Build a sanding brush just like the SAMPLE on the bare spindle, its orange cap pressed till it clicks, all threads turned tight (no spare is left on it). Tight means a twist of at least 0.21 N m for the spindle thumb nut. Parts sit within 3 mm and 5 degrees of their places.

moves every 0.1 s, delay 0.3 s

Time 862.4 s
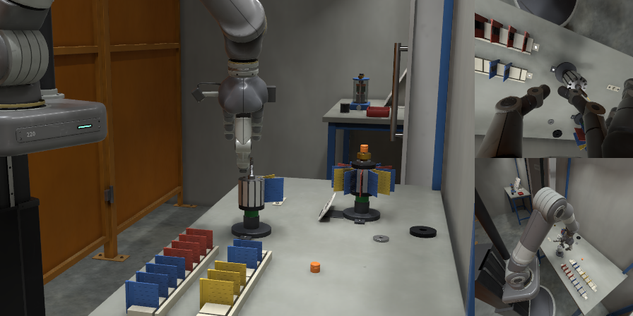C512 R500569560500599514502486599014t500481676i530624657m500518678r470623659e431431539

R479533477499509501500
R486536484499508500500
R491533491499507500500
R495525496499505500500
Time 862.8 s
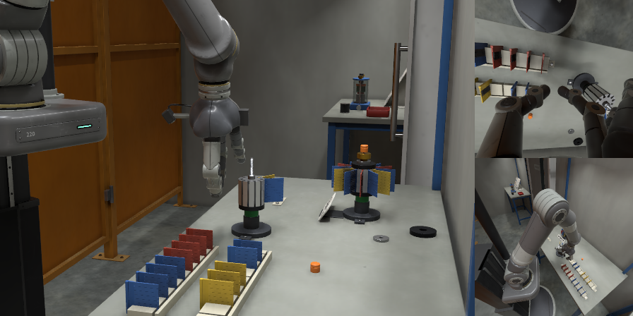C512 R488580546502599514516486598014t500481676i530624657m500518678r470623659e427431534

R498516499499503500500
Re506503503
hold
hold
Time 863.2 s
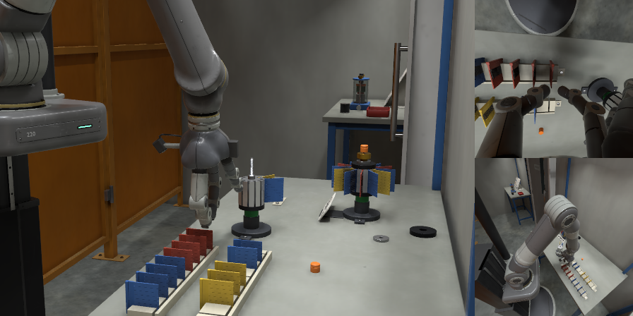C512 R484593543503599513525487596014t500481676i530624657m500518678r470622659e435436530

hold
R500506500
R500512500t500503500m500495499r500502498
R500514499t500504500m500494499
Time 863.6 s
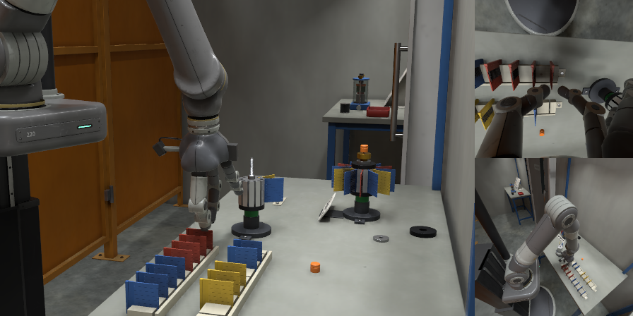C512 R484593543503599512526487596014t500481676i530624657m500518678r470622659e436437530

R500511499t500504500m500494500
R499507500t500504500m500496500
R500503500t500504500m500496500
R500501500t500504500m500495500
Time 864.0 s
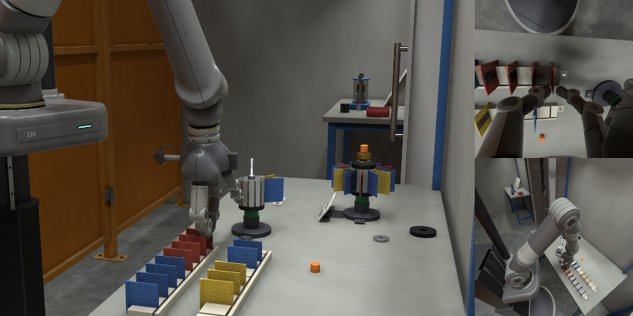C512 R484598542503599512526487596006t500483676i530624657m500513678r470622660e440440529

R500501500t500499500m500499500
Rt500506497i500497502m500490495r500502498
Rt500512494i500493506m500479489r500498501
R500499500t500518492i500492506m500473485r500494505
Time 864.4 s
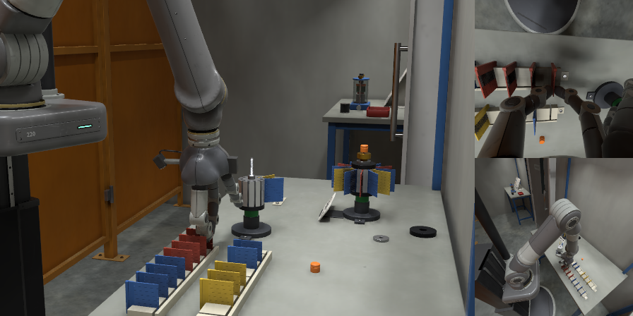C512 R484600542503599512526487596000t500487676i530624657m500510679r470621660e441441529

R500492500t500517492i500492506r500493505
R499484500i500492506r500495504
R499474501i500492505r500496503
R501466502501500500500i500492505r500499501
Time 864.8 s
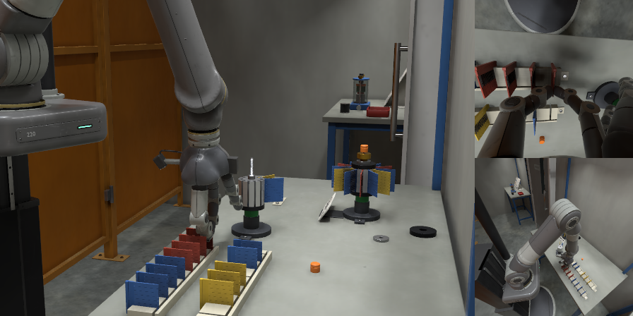C512 R484599543503599512526487596000t500488675i530617663m500508677r470615665e441441529

R506458505i500492505
R513453510i500492505r500499500
R522457518i500492504r500499500e484486522
R529466526i500492504r500498501
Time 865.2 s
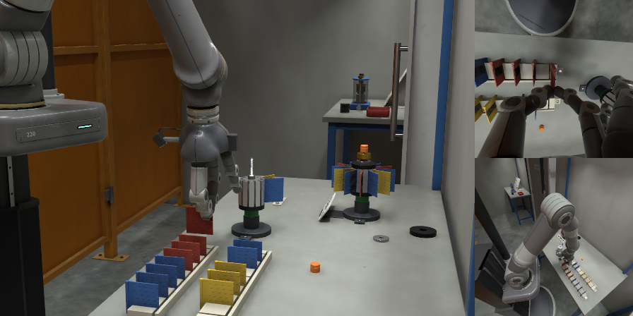C512 R485586543504599513526487596000t500488675i530608669m500508677r470609670e433435531

R536476531i500493503r500494503
R539484533500500501500
R540490535r500494503
R540493536i500499501r500494503
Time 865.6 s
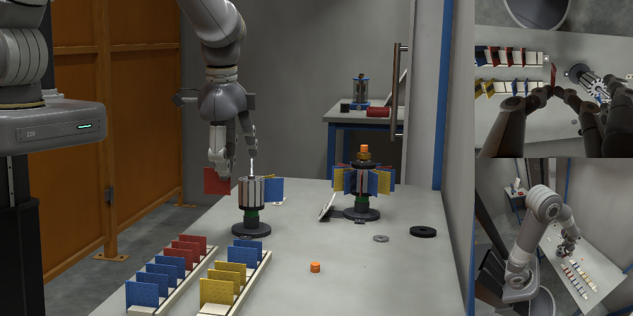C512 R495569552504599513526487596000t500488675i530598674m500508677r470607671e425428540

R538496534
R534498530r500496502
R525502521
R515506513
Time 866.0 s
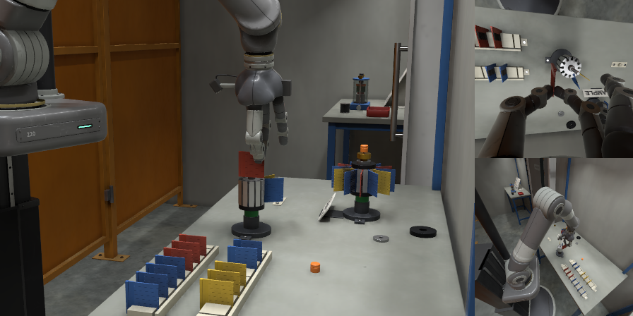C512 R513565568502599512526488596000t500488675i530595676m500508677r470599675e435432544

R506505505r500498501
hold
hold
hold
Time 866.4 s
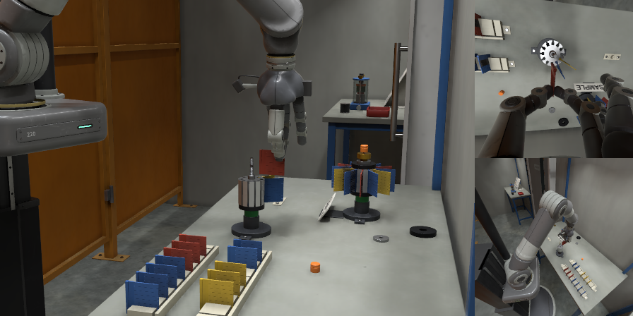C512 R522566576502599512526488596000t500488675i530594676m500508677r470596676e444438547

R500504500
R500508500499501500500
R500508500
R500506500
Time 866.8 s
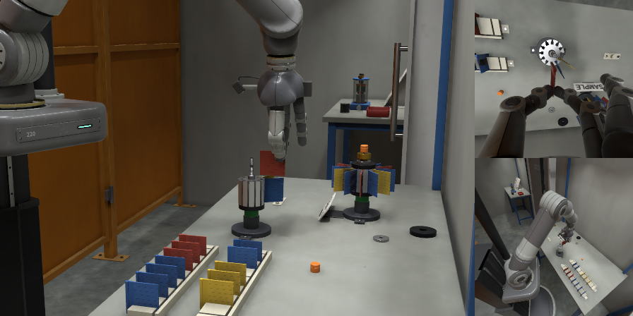C512 R522566576503599513526487596000t500488675i530594676m500508677r470595677e444438547

R499505500
R499505500
R500504500
hold
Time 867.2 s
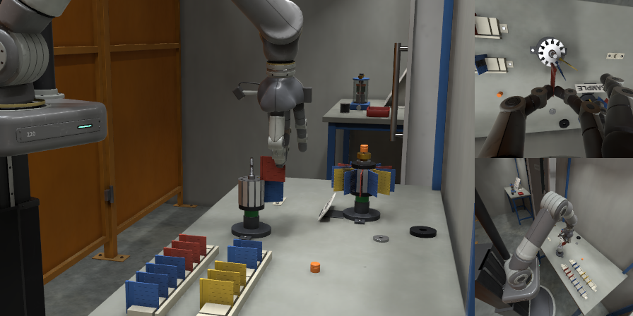C512 R522570576503599512527488596000t500488675i530594676m500508677r470595677e446439548

hold
hold
R500509500
R500519500
R500524500
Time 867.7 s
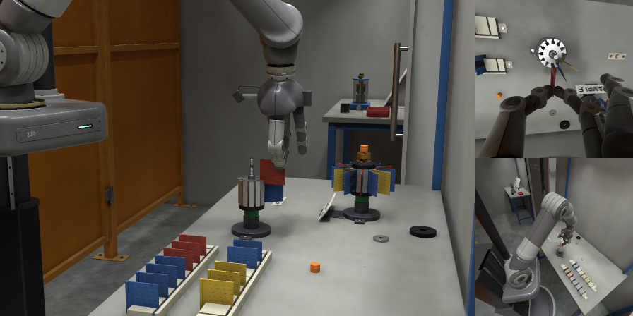C512 R522571576503599512527488596000t500488675i530594676m500508677r470595677e447440548

R500523500
R499516500
R500509500500499500500
R501504504500492500500
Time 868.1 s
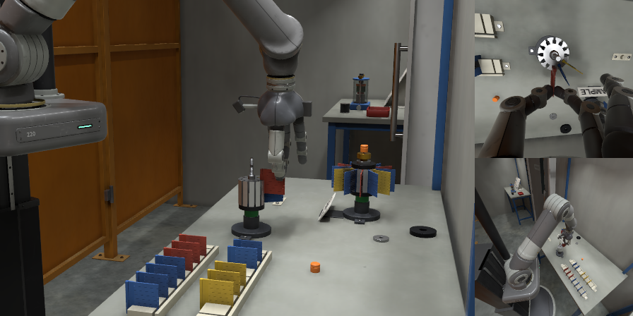C512 R522578576502599512527488596000t500488675i530594676m500508677r470595677e450443547

R502501509500484500500
R501500511500481500500
R500500511500481500500
R500500511500481500500
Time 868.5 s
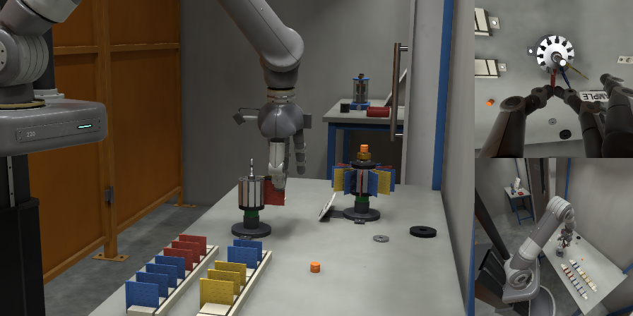C512 R522583577502599512522488597000t500488675i530594676m500508677r470595677e453446547

R499500511500481500500
R498500511500481500500
R498500510500484500500t500512494m500480490
R499500504500494500500t500504498m500493497
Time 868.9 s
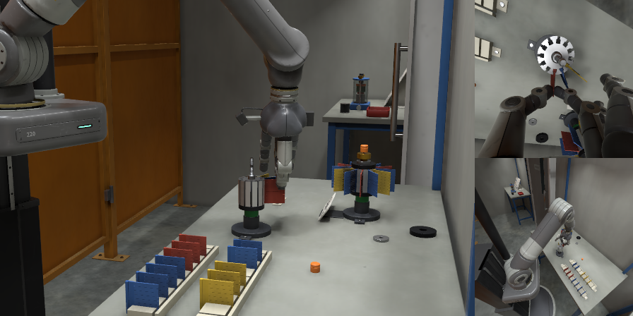C512 R523583582498599512492488599000t500488675i530594676m500508677r470595677e456449546

R500499498500503500500t500499500m500501500
R500499497500505500500t500498500m500502500
Rt500497500m500503500
Rt500496500m500503500
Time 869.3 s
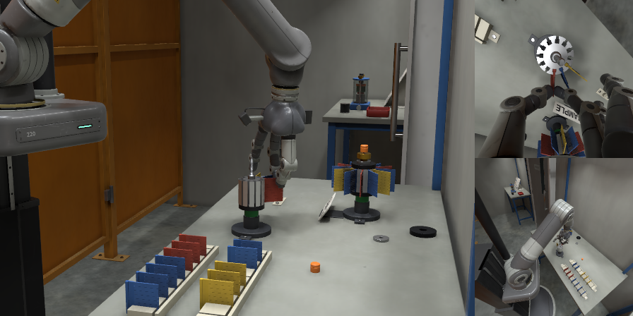C512 R522583586496599511471488595000t500488675i530594676m500508677r470595677e457450546

hold
Rt500499500i500513494m500503500r500512493
R500491500t500498500i500517491m500504500r500517491
R500479499i500517490m500504500r500519489
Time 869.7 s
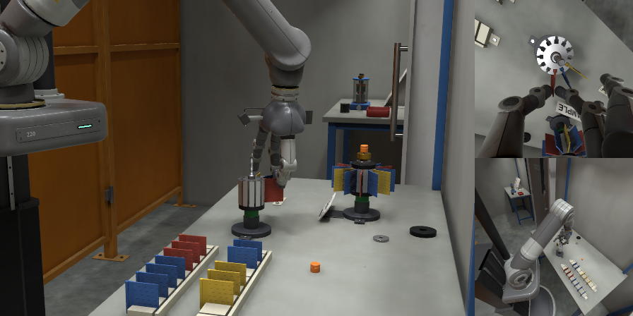C512 R522583585496599511475488596004t500484675i530594676m500512678r470595677e457450546

R498473492500503500500t500498501i500514490r500515489
R495474482500506500500i500513490r500508494
R492481470501507500500i500510492r500505496
R490489459501509500500t500499500i500506495r500505496
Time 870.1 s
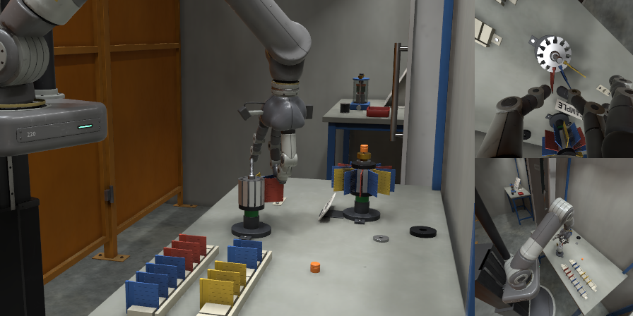C512 R522579585496599511475488596010t500482675i530610669m500516678r470612667e455448546

R489496453500509500500i500503497r500505496
R488501451500509501500r500505495
R488504452500510501500
R489505452500510500500r500504496e488496487
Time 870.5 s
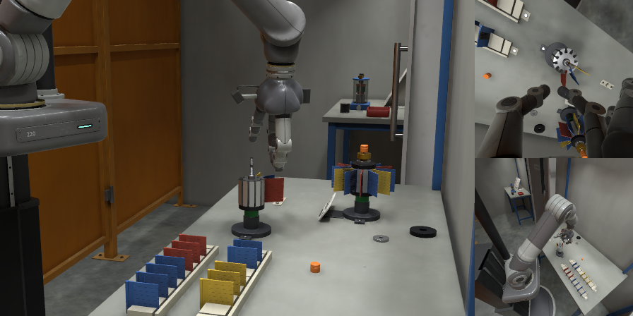C512 R519570572498599512486488598013t500481676i530623658m500517678r470620662e446441541

R488507453500509500500e491498486
R488511454500509500500e494501483
R489519457500509500500
R491527461500509500500
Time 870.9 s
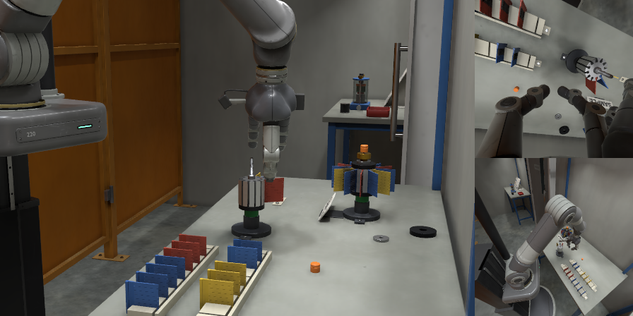C512 R514571551500599513501487599014t500480676i530624657m500517678r470620661e440438534

R493532470500509500500
R495535480500508500500r500505496
R497530489499507499500
R499522496499505499500r500503497
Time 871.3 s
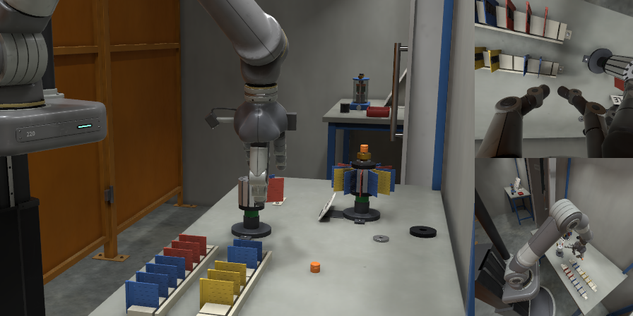C512 R510579532502599513515487598014t500480676i530624657m500517678r470621660e439441525

R499512500
hold
hold
hold
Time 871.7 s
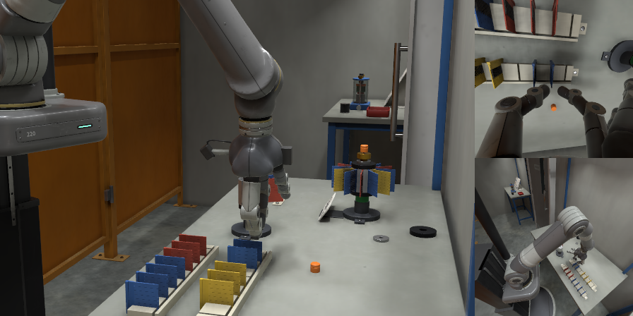C512 R508593526503599513525487596014t500480676i530624657m500517678r470625657e444447521

R500500500
R500502500
R500507500
R500511500t500505500m500496500
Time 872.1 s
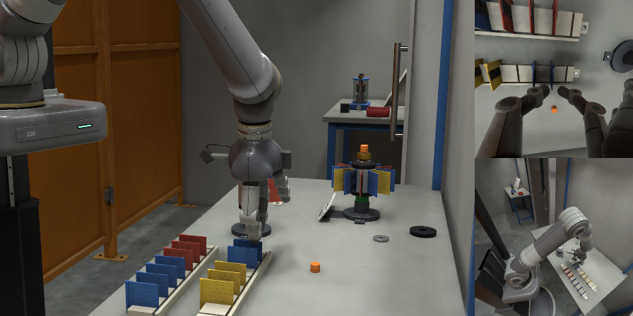C512 R508593526503599512525487596014t500480676i530624657m500517678r470625657e445448521

R500512500
R500510500m500496500
R500507500t500505500m500496500
R500503499t500505500m500496500
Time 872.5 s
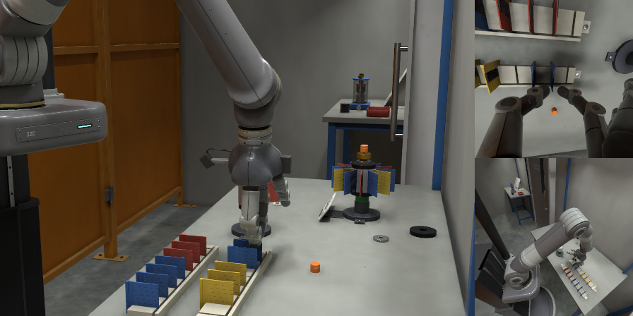C512 R508596526503599512525487596012t500481676i530624657m500517678r470625657e446449520

Rt500505500m500496500
R500500500t500501500m500499500
Rt500507497i500497503m500488495r500496503
Rt500513493i500494505m500478488r500493506
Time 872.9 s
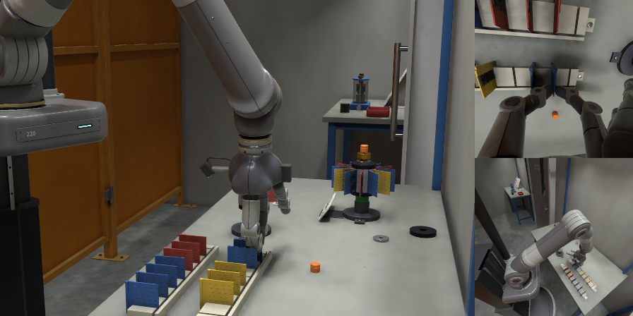C512 R508600526503599512525487596001t500487676i530624657m500512678r470625657e448451519

R499498500t500517491i500493506m500473485r500492506
R499492500i500492506r500492506
R500484500t500517492i500492506m500474486r500492506
R500477501i500492506r500492505
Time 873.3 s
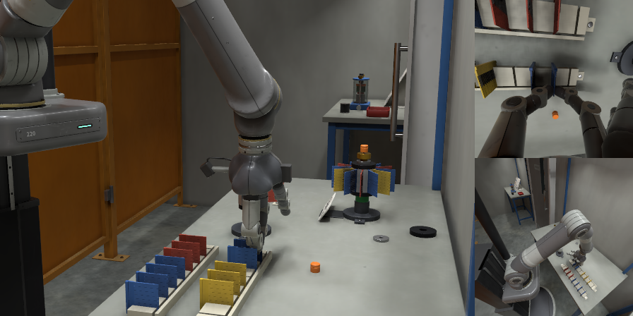C512 R509600526503599512525487596000t500489675i530622659m500510677r470621660e448451519

R501473506i500492505r500492505
R505472518i500492505r500492505
R509474531i500492505r500492505
R512476540i500492505r500492504
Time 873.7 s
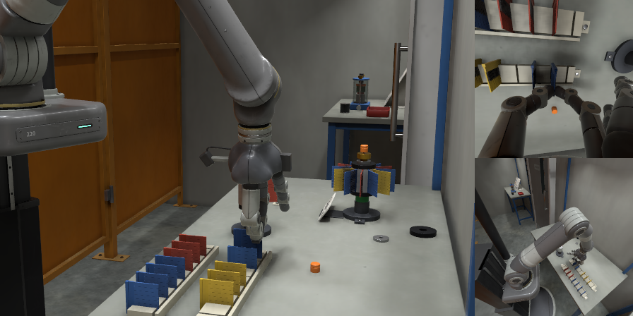C512 R508593526504599512525487596000t500489675i530612667m500509677r470611667e444447521

R513477545i500492504r500491504
R513478547501500501500
R513478547
R514478546i500497501r500498501
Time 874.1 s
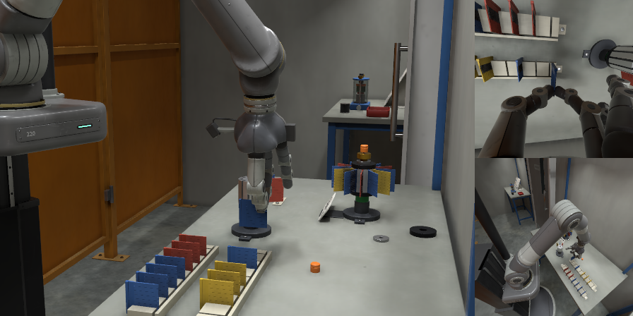C512 R512582538504599512525487596000t500489675i530602673m500509677r470601673e441441529

R514478545
R512481543
R510486536
R507495525
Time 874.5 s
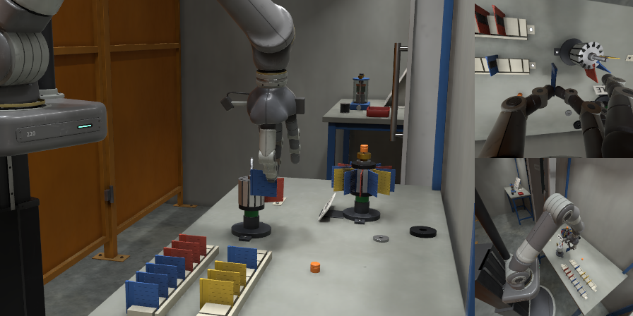C512 R518572559503599513525487596000t500489675i530596676m500509677r470595675e442438539

R504502514
Re503502506
hold
hold
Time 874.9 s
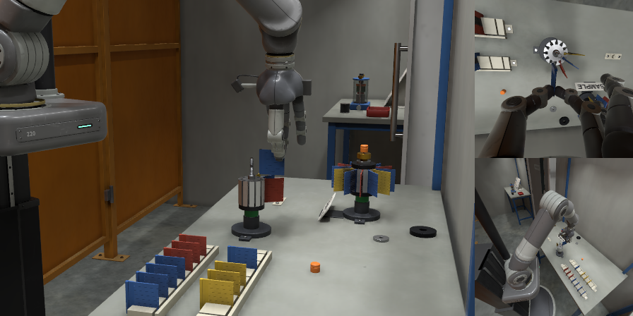C512 R522566575503599513525487596000t500489675i530595676m500509677r470594676e443438546

R500500500
R500502500
R500505500
R500507499
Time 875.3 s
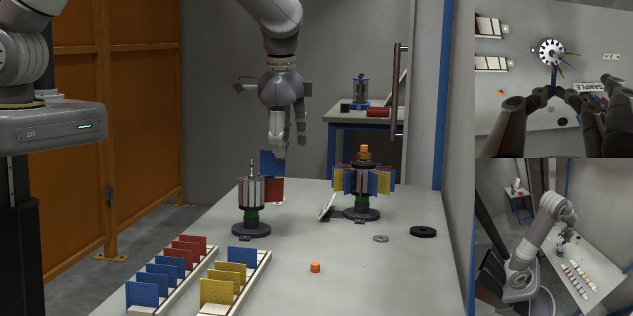C512 R522566576503599513525487596000t500489675i530595676m500509677r470594676e444438547

R500507499
R500506500
R500506500
R500506500
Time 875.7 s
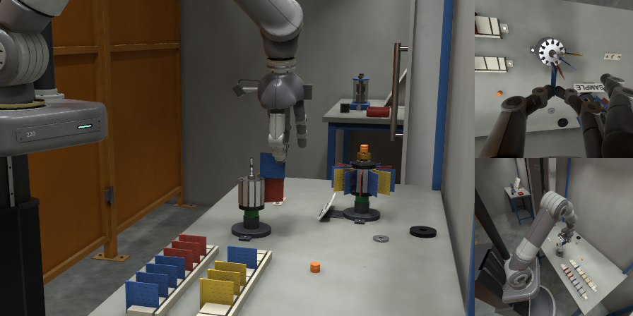C512 R522568576503599513525487596000t500489675i530595676m500509677r470594676e445439547

hold
hold
hold
hold
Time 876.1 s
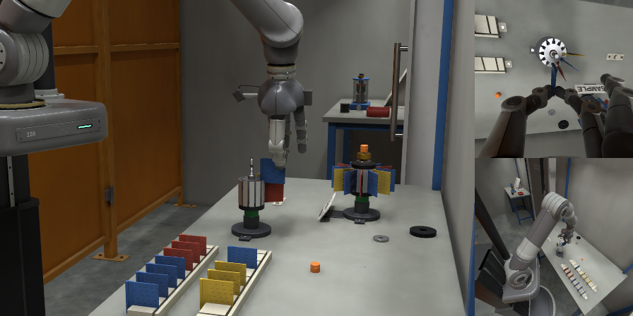C512 R522571576503599513525487596000t500489675i530595676m500509677r470594676e447440547

R500509500
R500519500
R500524500
R500523499
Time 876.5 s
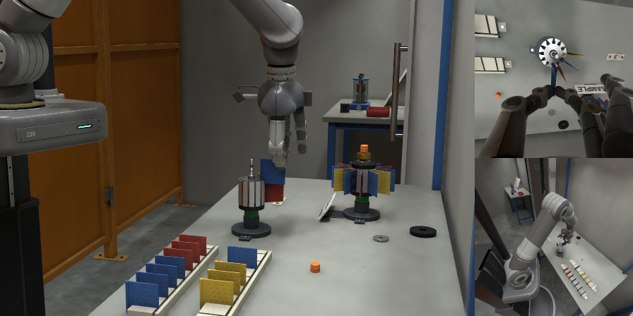C512 R522571576503599513525487596000t500489675i530595676m500509677r470594676e447440547

R499517499
R499510501500499500500
R501504505500492500500
R502501509500485500500
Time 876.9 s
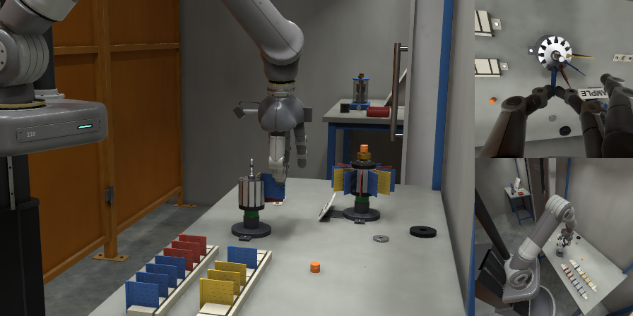C512 R523581576502599513525487596000t500489675i530595676m500509677r470594676e451445547

R502500511500482500500
R501500511500481500500
R500500511500481500500
R499500511500481500500
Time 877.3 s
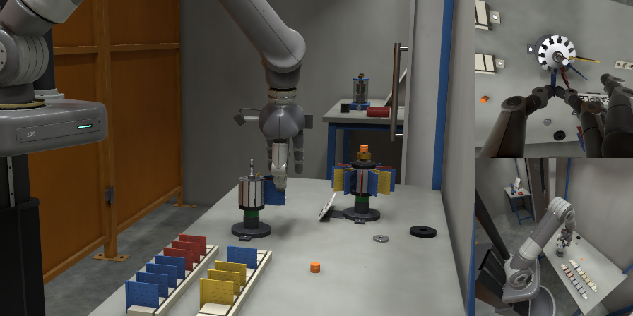C512 R523583578501599513514487598000t500489675i530595676m500509677r470594676e454447546

R499500511500482500500
R499500510500484500500t500513494m500480490
R499500504500493500500t500504498m500493497
R500499498500503500500t500499500m500501500
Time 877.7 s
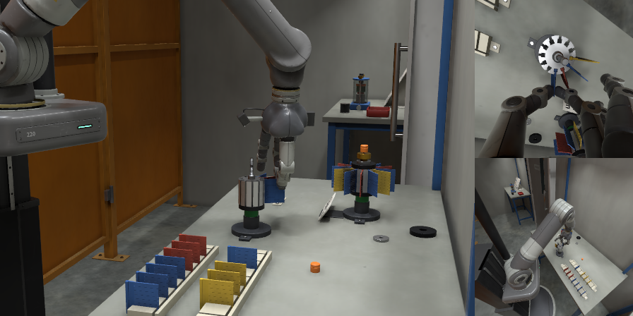C512 R523583583497599513484487598000t500489675i530595676m500509677r470594676e456450546

R500499497500505500500t500498500m500502500
Rt500497500m500503500
Rt500496500m500503500
Rt500496500i500502499r500502499
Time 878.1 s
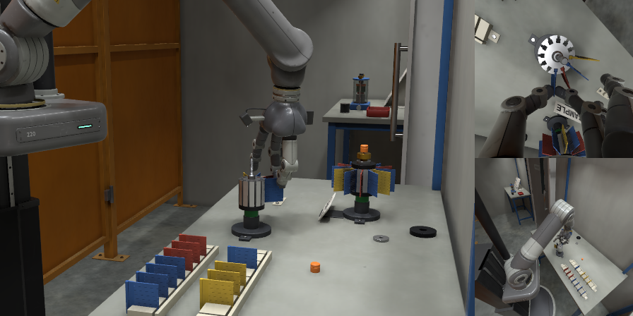C512 R523583585495599512473487595000t500488675i530595676m500511677r470594676e457451546

R500498500t500496500i500514493m500503500r500513494
R500486500t500496500i500517491m500503500r500517491
R500474498500501500500i500516490r500520488
R497469490500504500500i500516489r500516489
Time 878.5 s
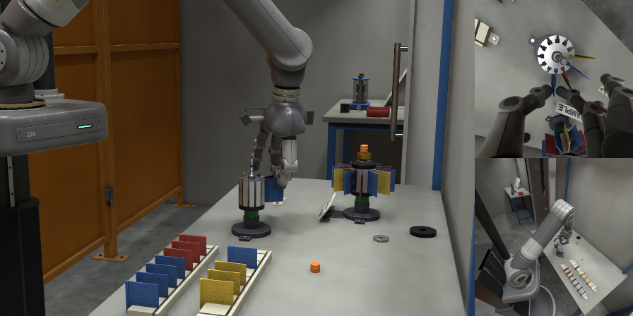C512 R523583585496599512475487596006t500485675i530595676m500514678r470595676e457450546

R494471479500505500500i500513490r500512491
R491480467500506500500r500507494
R489491457500507500500i500503497r500504496
R488500452501507500500
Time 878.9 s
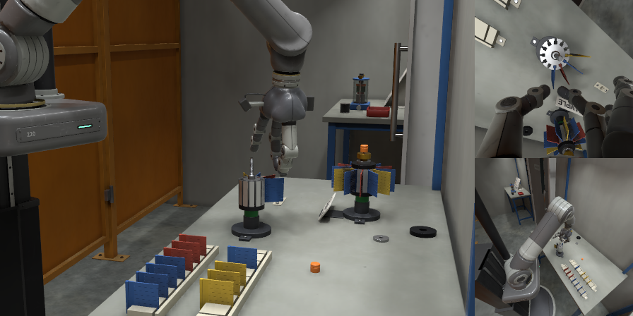C512 R522574583496599512477487597012t500481675i530616664m500517678r470617663e452445545

R487506452501507501500i500503497
R487510452500508501500i500505496
R488512452499508500500r500501500
R488513452499507500500
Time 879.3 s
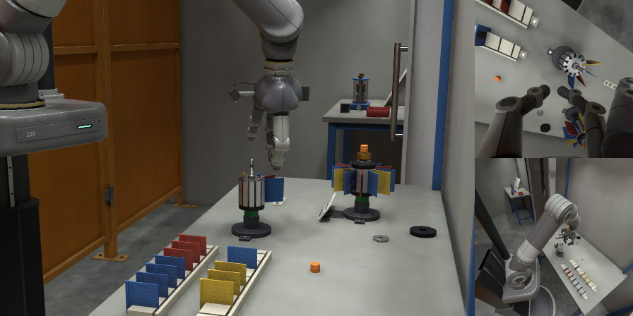C512 R518568565498599513487487598013t500481675i530621661m500517678r470624658e443439538

R488512452500507500500t500500501
R487513453500507500500
R487513453500507500500
R488512453500508500500
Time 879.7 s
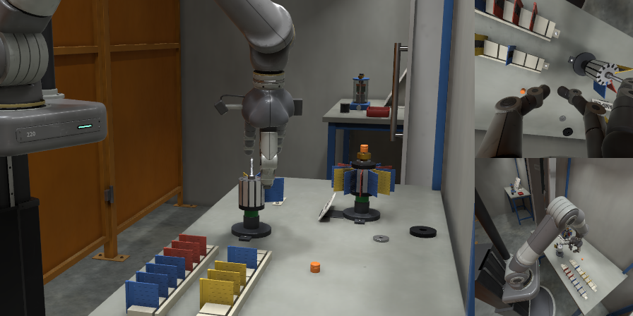C512 R513573544499599513498487599013t500481675i530623659m500517678r470625656e439439530

R488512452499508500500
R488514452499507500500
R488515455500507500500e498509482
R489519460500507500500
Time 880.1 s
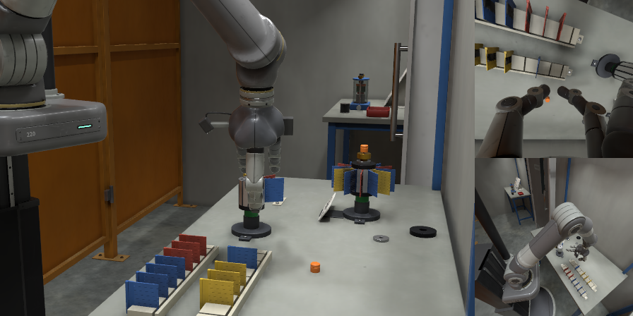C512 R507579523501599514510486599013t500481676i530623658m500517678r470625657e436441520

R492522467499506499500
R495521479499504499500
R497516491500503500500
R499509498
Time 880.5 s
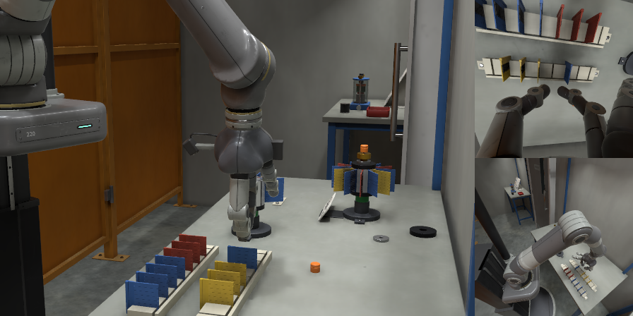C512 R502586503502599513521486597013t500481676i530623658m500517678r470625657e435446512

hold
hold
hold
R500506500
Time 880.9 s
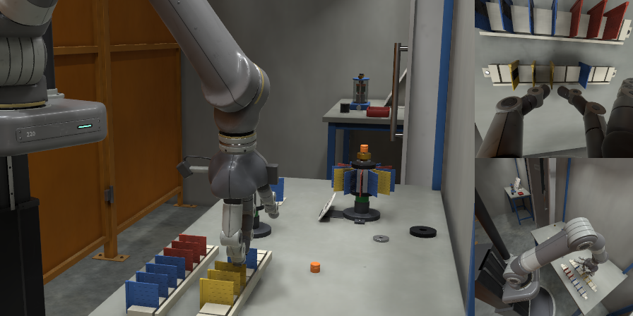C512 R501594497503599513526486596013t500481676i530623658m500517678r470625657e437450507

R500512500t500505500i500502498m500497501
R500513499t500506500m500496501
R500510500t500506499m500495500
R500507501t500506500i500502498m500494500
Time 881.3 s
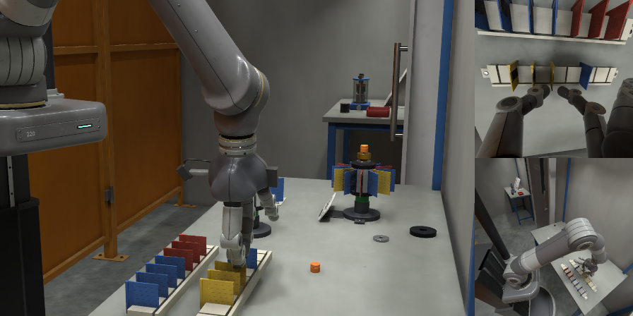C512 R501596497503599513525487596013t500481676i530623658m500517678r470625657e437451507

R500503500t500506500m500494500
Rt500502500m500497500
Rt500506497i500501499m500489495r500498501
R500501500t500512493i500497502m500478488r500495505
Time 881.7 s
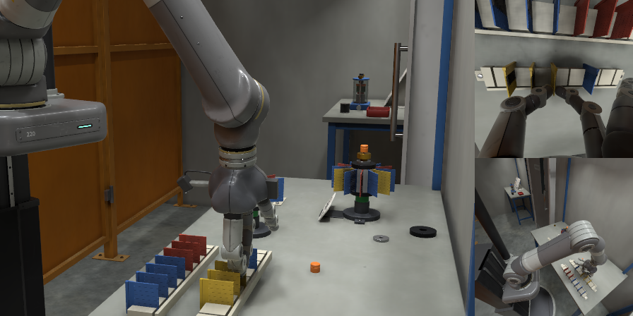C512 R501600497503599513525487596001t500488676i530622659m500512679r470625657e439454506

Rt500517490i500494505m500472483r500493506
R500499500i500493506m500473485r500492506
R500492501t500517491i500494504m500473485r500492506
R500484501t500517492i500495503r500492506
